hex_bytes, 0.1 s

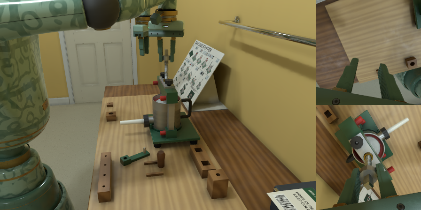R 28 185 833, 0 100 0, -98 0 19, 28. L -63 220 1124, 0 100 0, -38 0 -92, 36. Base. Camera 485, 0 39 92, 100 1 0

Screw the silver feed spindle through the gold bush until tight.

8008008008017FFAB0C8E800800800800800800ACA800800800
